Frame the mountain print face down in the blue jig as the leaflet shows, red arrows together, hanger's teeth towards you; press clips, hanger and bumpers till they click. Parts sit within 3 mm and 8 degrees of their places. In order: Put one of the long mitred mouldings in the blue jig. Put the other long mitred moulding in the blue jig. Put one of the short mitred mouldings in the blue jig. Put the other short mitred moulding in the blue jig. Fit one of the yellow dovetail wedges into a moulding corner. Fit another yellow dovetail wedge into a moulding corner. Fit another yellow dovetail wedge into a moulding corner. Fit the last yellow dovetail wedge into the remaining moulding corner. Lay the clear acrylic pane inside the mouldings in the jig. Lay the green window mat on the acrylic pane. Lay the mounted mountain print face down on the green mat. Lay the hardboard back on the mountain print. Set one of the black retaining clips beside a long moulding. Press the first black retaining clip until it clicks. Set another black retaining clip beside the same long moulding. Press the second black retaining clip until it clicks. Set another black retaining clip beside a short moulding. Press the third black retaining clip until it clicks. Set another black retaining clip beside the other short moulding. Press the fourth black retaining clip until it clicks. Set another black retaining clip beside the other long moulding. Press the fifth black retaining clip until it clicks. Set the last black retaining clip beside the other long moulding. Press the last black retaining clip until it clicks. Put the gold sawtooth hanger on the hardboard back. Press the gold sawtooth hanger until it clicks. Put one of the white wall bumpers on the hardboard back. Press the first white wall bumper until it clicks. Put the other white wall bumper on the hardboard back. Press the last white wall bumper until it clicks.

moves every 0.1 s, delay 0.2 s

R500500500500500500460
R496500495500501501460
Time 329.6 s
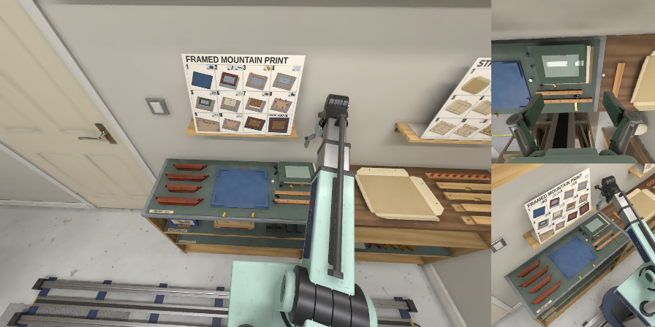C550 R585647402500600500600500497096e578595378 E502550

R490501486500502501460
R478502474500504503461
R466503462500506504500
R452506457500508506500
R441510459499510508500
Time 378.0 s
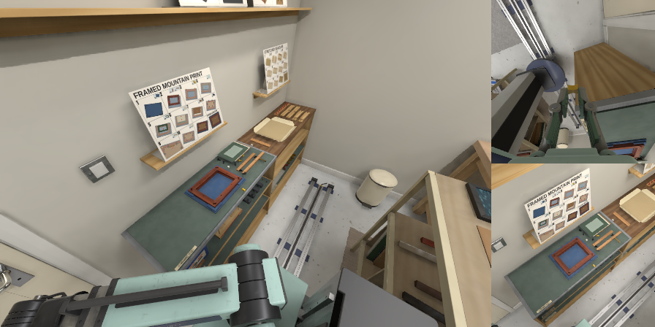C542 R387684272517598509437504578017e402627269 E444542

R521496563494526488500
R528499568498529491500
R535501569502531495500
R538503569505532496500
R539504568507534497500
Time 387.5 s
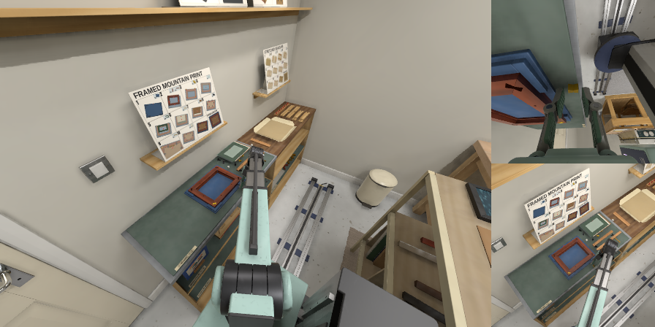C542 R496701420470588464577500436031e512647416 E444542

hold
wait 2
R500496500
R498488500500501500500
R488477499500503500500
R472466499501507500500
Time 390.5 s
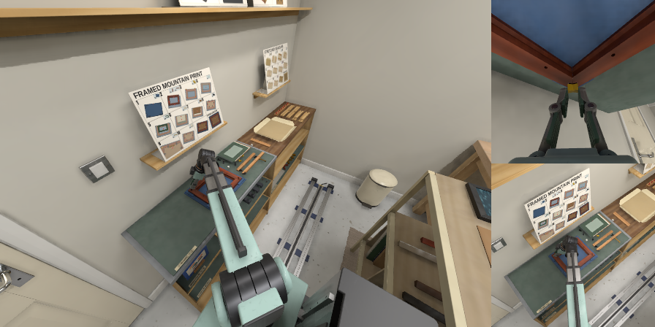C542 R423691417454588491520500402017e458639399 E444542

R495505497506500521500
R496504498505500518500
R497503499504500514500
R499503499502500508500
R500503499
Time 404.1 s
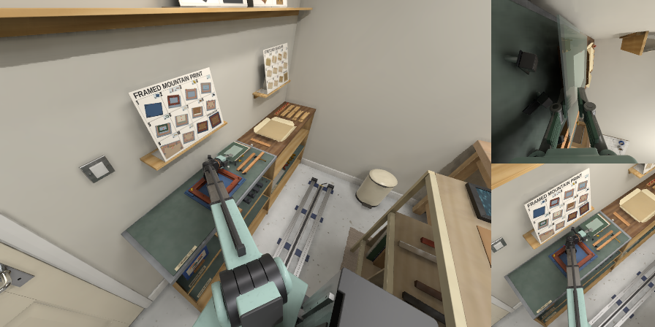C542 R471698490552526581514403522014e449676422 E444542

R497473495504500497500
R490475480
R481484465
R475492453501500499500
R472496447
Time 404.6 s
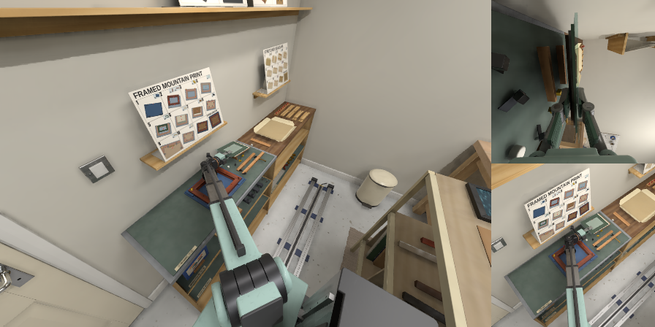C542 R469689487553518583509402515012e447671416 E444542

R471498446502500498500
R471498446
R471498446
R471499446502500499500
R471499446
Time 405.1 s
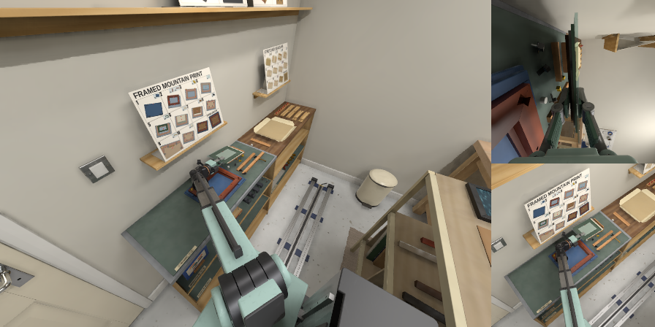C542 R457687465554516583508401514012e437670394 E444542

R471499447
R471499447
R471499446502501499500
R471499446
R471499446502500499500
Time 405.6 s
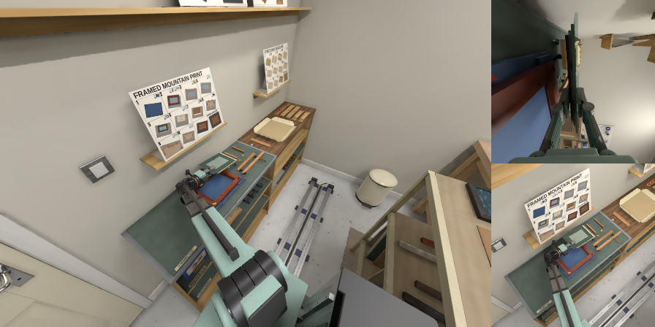C542 R445687442554515583507401513012e428670374 E444542

R471499446502500499500
R470499446
R470499446
R471499448502500499500
R474500451
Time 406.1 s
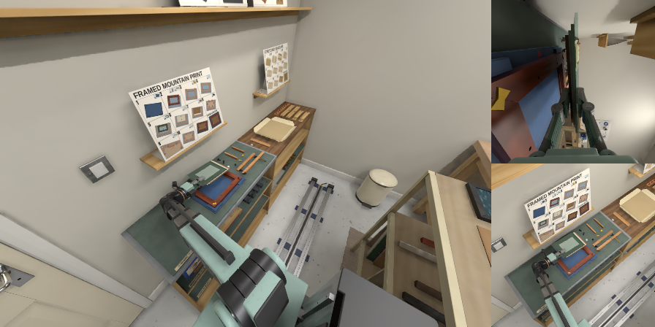C542 R433687418554513583506401511012e418670353 E444542

R477503458
R484509471
R491514484
R496516494501500500500
R498514498
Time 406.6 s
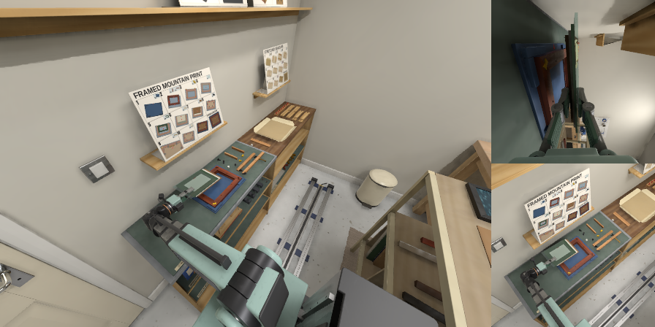C542 R423688400554511583506401510012e411673340 E444542

hold
hold
hold
R500500500
hold
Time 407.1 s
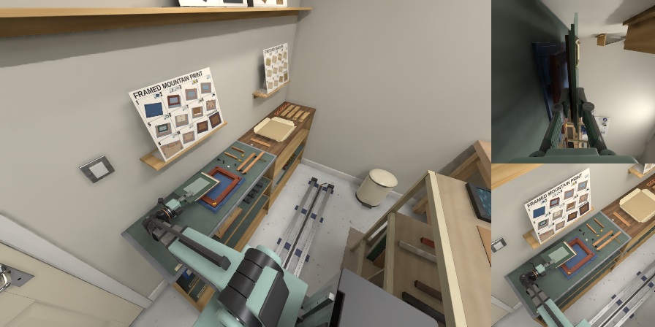C542 R422693399554511583506401509012e411676340 E444542

hold
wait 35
R500499500501500500510
R500499500501500500506
hold
hold
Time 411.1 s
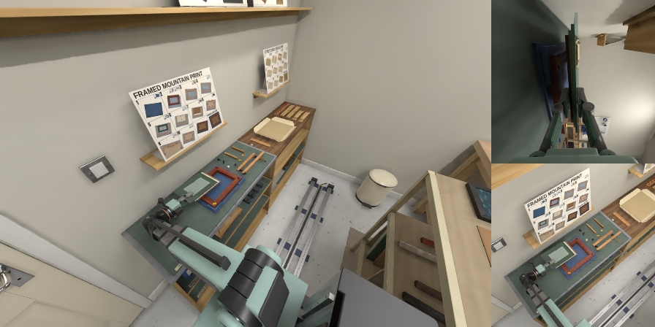C542 R422693399554511583506401509012e411676340 E444542

R500502500
R500508499
R499513499
R499516499
R497515496
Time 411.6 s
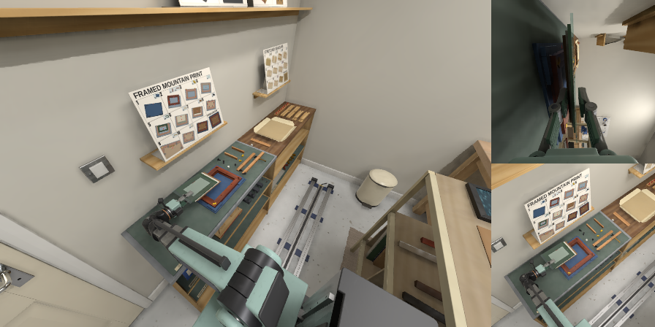C542 R422694399554510583506401508018e410678339 E444542

R493509489
R489503482
R485500478
R483498475
R481497472
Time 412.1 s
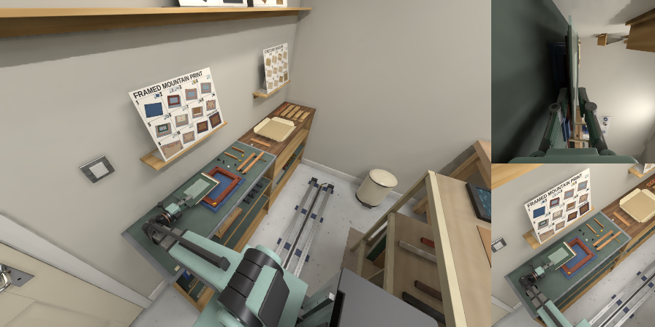C542 R420698395554510583506401508018e408681335 E444542

R482494473
R486488479
R492484487
R496485494
R499489497
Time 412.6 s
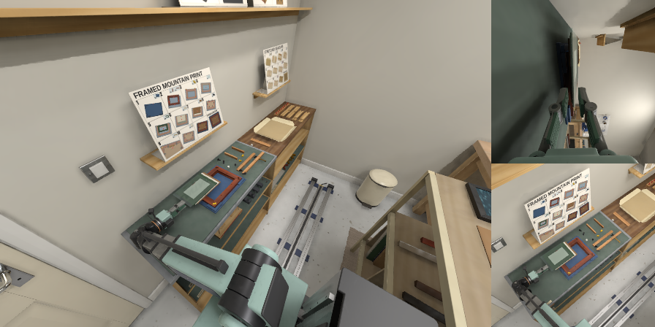C542 R413696385554510583506401508018e402678327 E444542

R499494499
hold
hold
hold
R507492500498500499512
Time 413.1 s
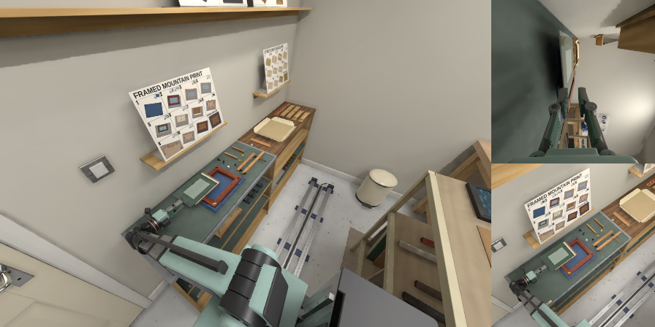C542 R412692384554510583506401508018e402676327 E444542

R515482500496501498500
R527468501493501496500
R536457501490501494500
R544447502488501493500
R549444505487501494500
R552451516486503499500
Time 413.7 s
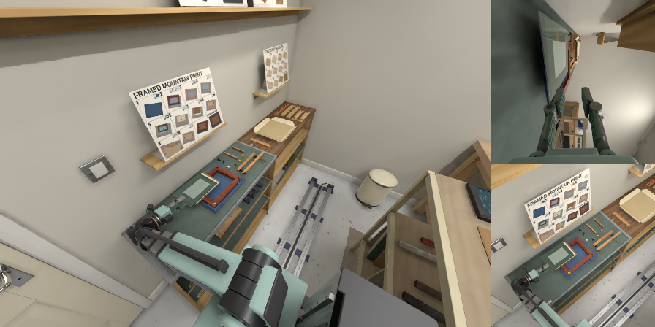C542 R421681384556515582501402517030e412661327 E444542

R554462528486505505500
R553478543487507512500
R551490553489510518500
R548499559490514524500
R547503562492517527500
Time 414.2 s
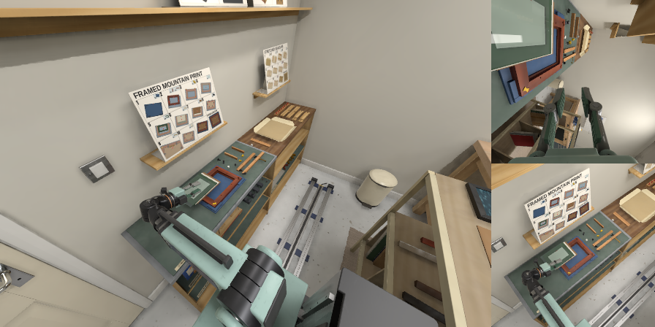C542 R443664395559534573508408537030e431639341 E444542

R547504563493521530500
R547504563493524531500
R546504563493526530500
R546503562492528529500
R546503562491529527500
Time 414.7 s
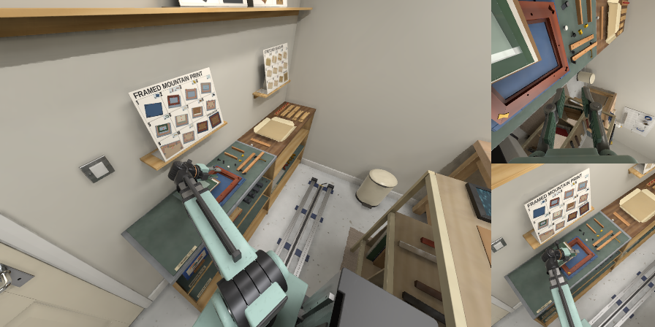C542 R463665421555567550554426539030e447626375 E444542

R546502562490529525500
R546503562489528521500
R545503562488525519500
R542509562488522517500
R536516563489519517500
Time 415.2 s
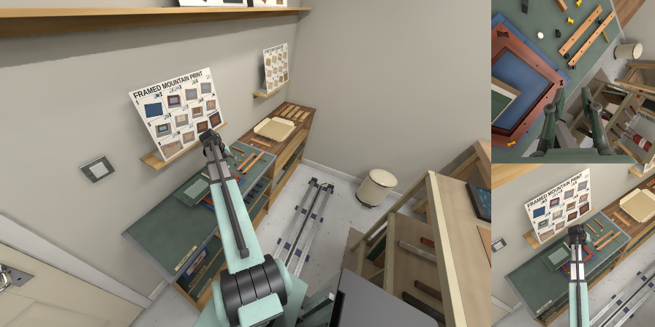C542 R483666447540590518589457517030e469616417 E444542

R523531560492514517500
R508544556496510517500
R495553549499507516500
R489554543501504515500
R488549536502503513500
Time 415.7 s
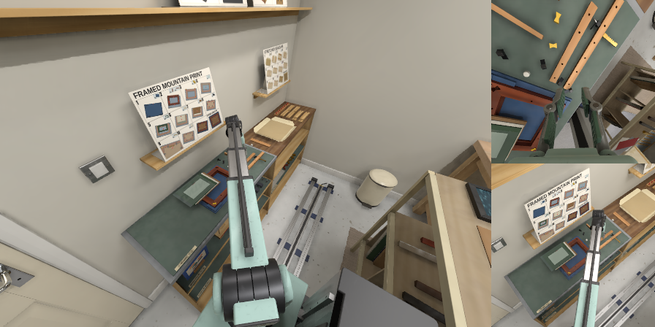C542 R493678473518598498598482499030e486624451 E444542

R490541529503502511500
R492529521502502508500
R494519514502501505500
hold
hold
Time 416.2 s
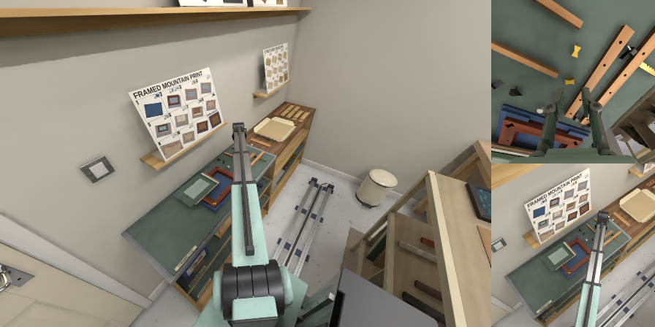C542 R489696486502600499600498495030e490638462 E444542

hold
R500500500
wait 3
R500504500500499500500
R500507500500498500500
R500511500
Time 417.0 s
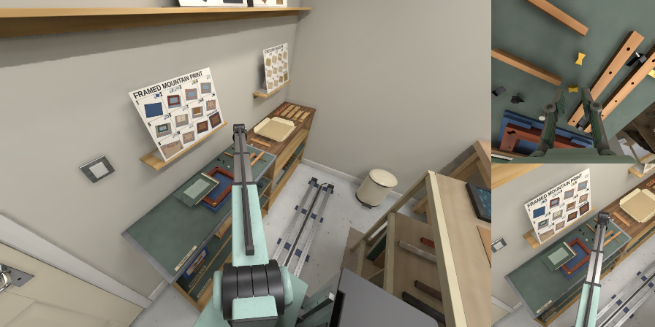C542 R488698487500600500600500495030e490639462 E444542

R500511500500498500500
R500508500
hold
hold
hold
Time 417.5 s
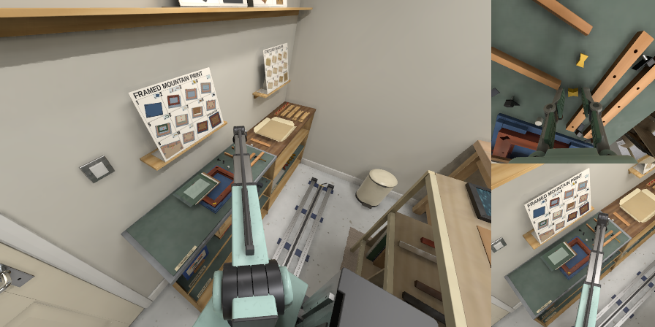C542 R488701487500600500600500497030e490642462 E444542

R500500500500500500470
hold
hold
hold
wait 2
R500499500
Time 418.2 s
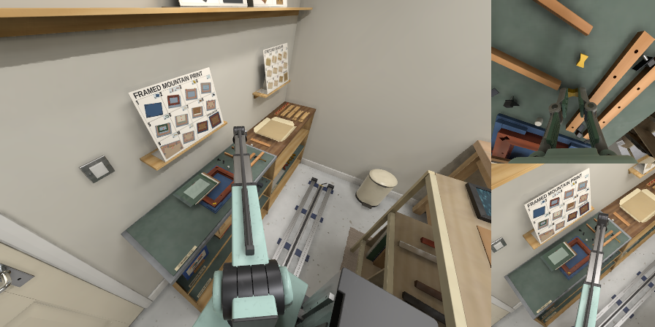C542 R488701487500600500600500497017e490642462 E444542

R500493499500501500500
R500485495500504500500
R500479481500515500500
R500477466500528500500
R501481451500539500500
R501486443500545500500
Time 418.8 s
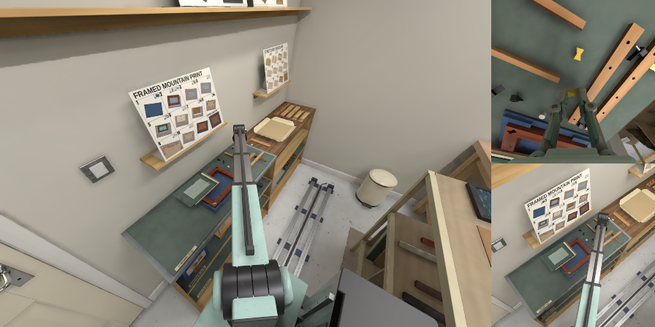C542 R488695482500600500598500483017e490637457 E444542

R501490440500548500500
R500492439500549500500
R500495440500549500500
R501497443500547500500
R501500450500541500500
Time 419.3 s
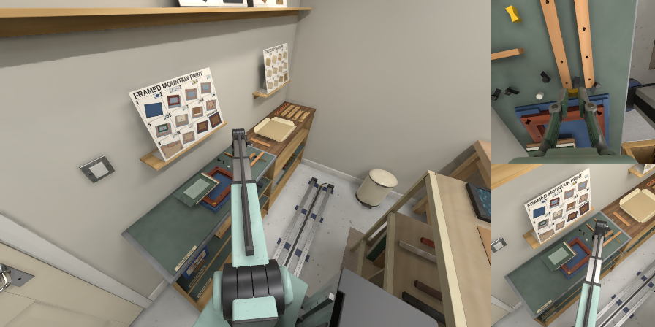C542 R489691457501600501565500424017e491633432 E444542

R501503459500534501500
R500504471499524501500
R500503481499516500500
R500502490
R500501496500504500500
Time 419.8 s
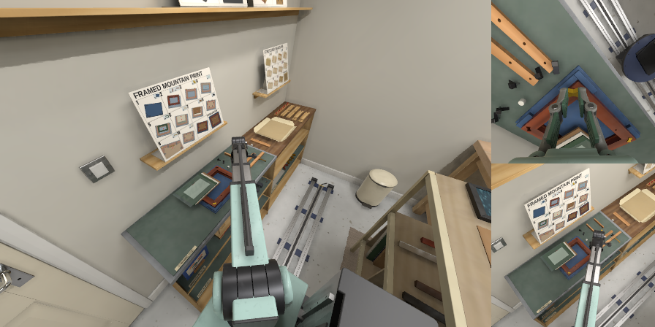C542 R489691441500600500524500403017e491633416 E444542

hold
hold
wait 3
R500501499502500506500
R500503499503500512500
R500505498505500518500
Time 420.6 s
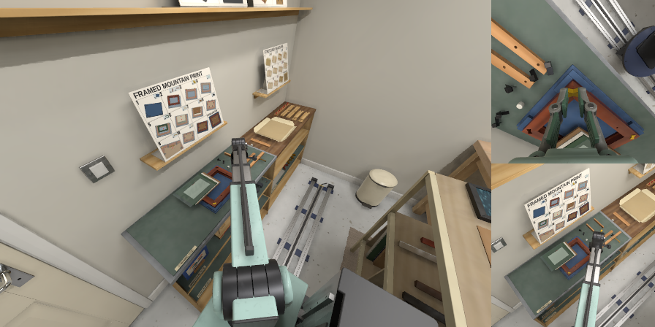C542 R489692440500600500520500402017e492633415 E444542

R500505498505500520500
R500504498505500518500
R500503499504500514500
R499502499503500509500
R500503500
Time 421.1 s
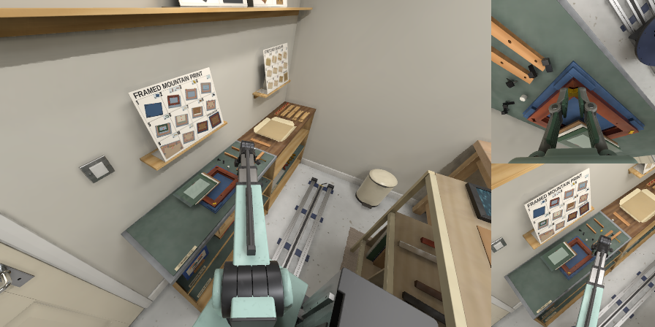C542 R489694439476597506519511402017e504637410 E444542

R500503500
R500503500
R500502499499499499500
R500501499497499499500
R500501500491499498500
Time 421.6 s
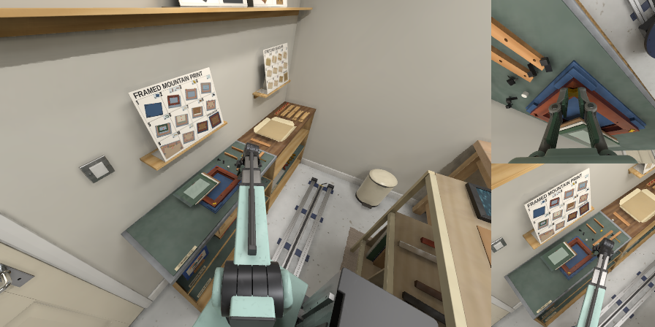C542 R489695439470595508518514403017e506638409 E444542

R500501502487499497500
R500501503488498497500
R501501502494499496500
R500501501499500491500
R498500500503500485500
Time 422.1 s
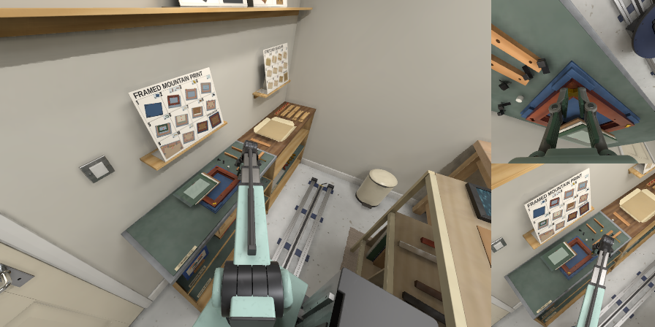C542 R489695439474596496520501402017e504638417 E444542

R496501499504500480500
R496501499504500480500
R497503500503500485500
R498503500
R499504500
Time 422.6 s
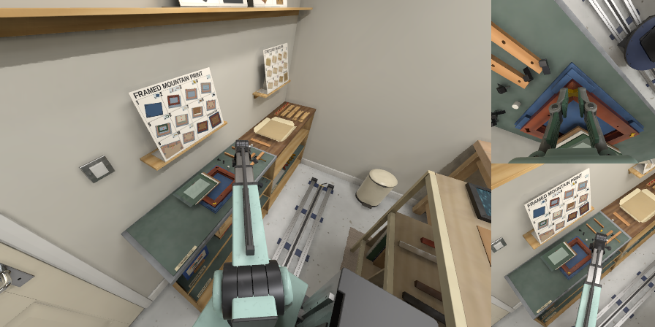C542 R488695439496600499520500402017e491637415 E444542

R499504500
hold
hold
R500501500
hold
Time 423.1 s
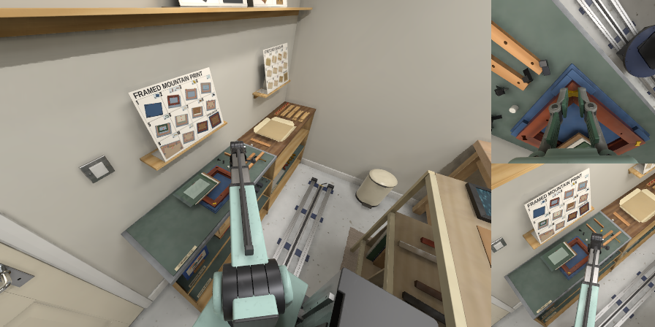C542 R488697439501600500520500402017e490638415 E444542

hold
R500500500500500500513
hold
hold
hold
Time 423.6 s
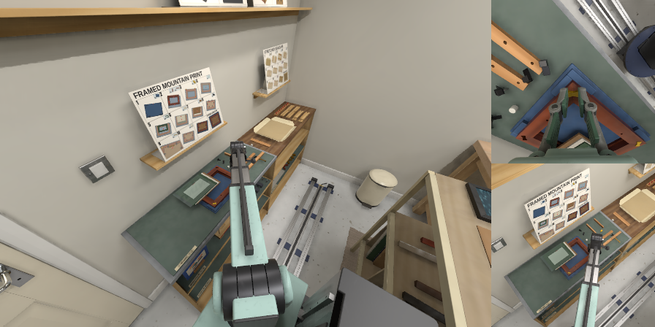C542 R488697439500600500520500402025e490638415 E444542

R500499500
R500493501500499500500
R500487503500497501500
R501484511501487502500
R502485520503476504500
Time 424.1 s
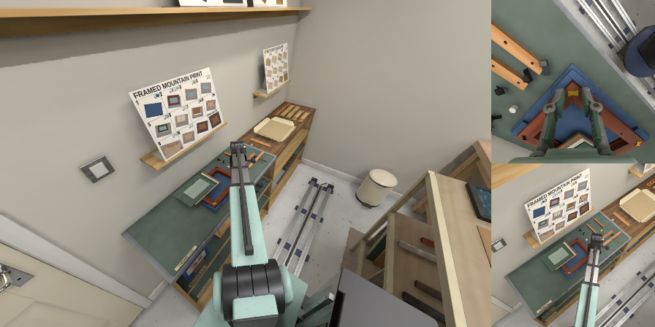C542 R488696439500600500521500402030e490636415 E444542

R503489530504465505500
R504494536506459506500
R504498539507456506500
R504501539508455506500
R504502539509455505500
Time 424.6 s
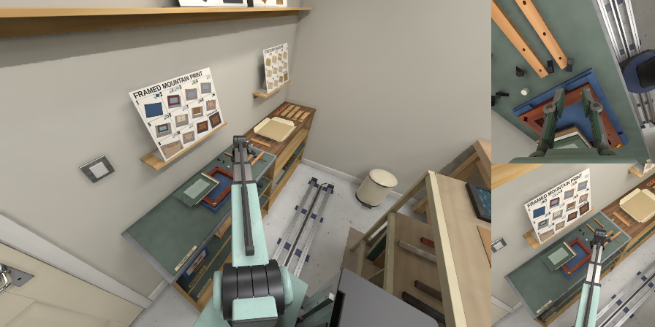C542 R488691450493600504558507419030e495633424 E444542

R504502538510455505500
R503502539512456504500
R504502539513456504500
R504502539513456503500
R504502539514456503500
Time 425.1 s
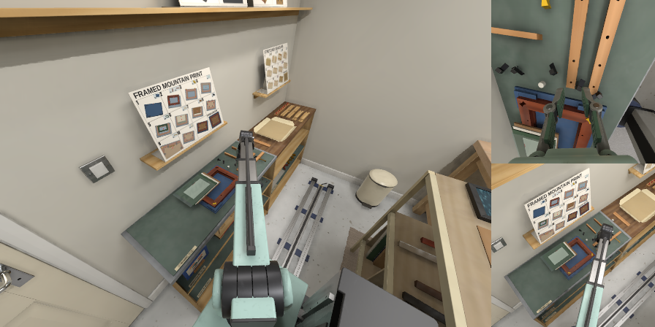C542 R490692466481598509594520473030e502635437 E444542

R504503539515456502500
R504503538517457502500
R503503538518457502500
R503502538518458501500
R504504537518460500500
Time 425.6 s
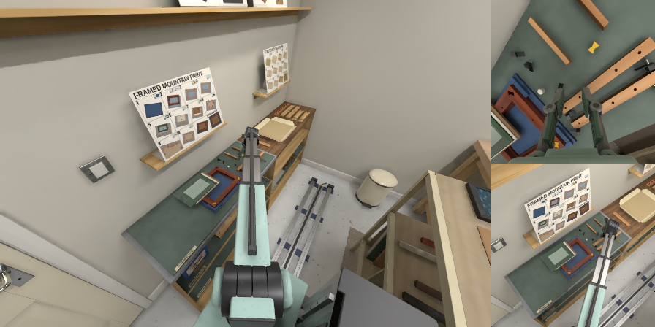C542 R491693483470594514589523540030e509638451 E444542

R504506535518463500500
R503508530517468500500
R502508525514474500500
R502507517510481500500
R501505511507488500500
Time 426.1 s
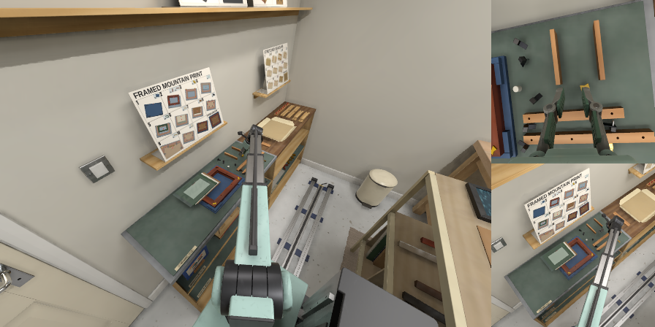C542 R493695498460590518554507584030e514642463 E444542

R501503506504493500500
hold
hold
hold
hold
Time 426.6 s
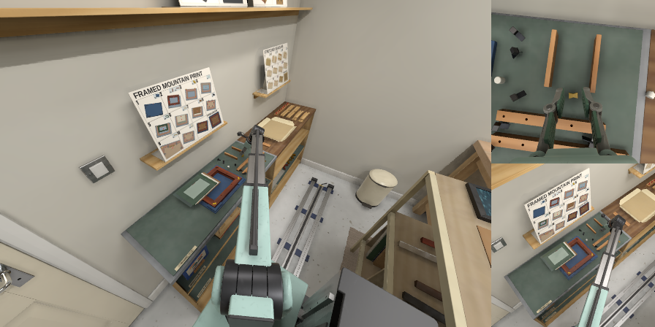C542 R493697502457588519540500591030e516644466 E444542

hold
hold
R500505499
R499510499
R499512499
R499510500
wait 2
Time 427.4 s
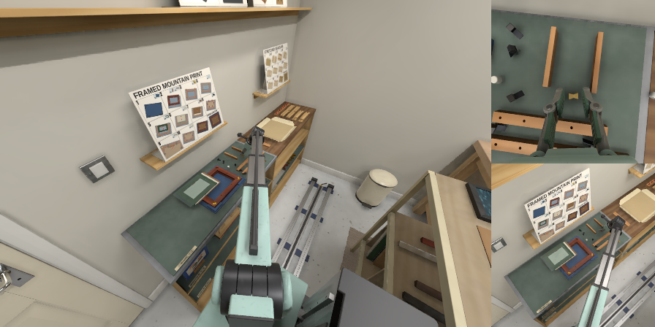C542 R493700501457588519541500591030e516647466 E444542

R500501500
hold
hold
R500500500500500500470
hold
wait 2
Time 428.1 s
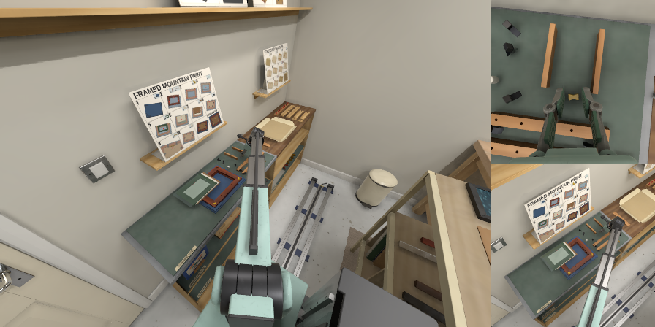C542 R493701501457588519541500591027e516648466 E444542

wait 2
R500496499
R499488499500501500500
R491478492499507500500
R478471482497516499500
R464470469496526499500
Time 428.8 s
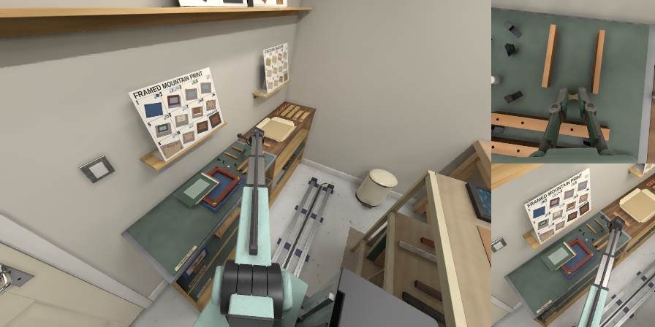C542 R493698501457588520541500591017e515645465 E444542

R452475459496533498500
R446482453498537499500
R443488450499538499500
R443494450501537500500
R445498451502534500500
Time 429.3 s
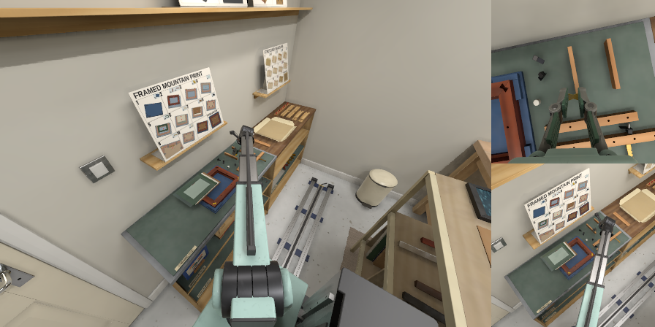C542 R476688486469590531574503567017e491635441 E444542

R450504456503529500500
R458509464503523500500
R469511473503517500500
R479510482502511500500
R488506489501507500500
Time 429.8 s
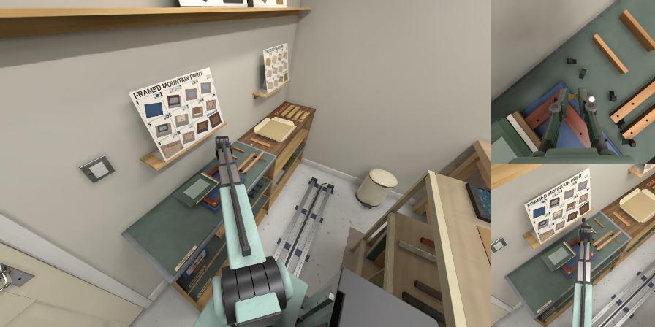C542 R454689468487589544596500528017e467637417 E444542

R494503495
hold
hold
hold
hold
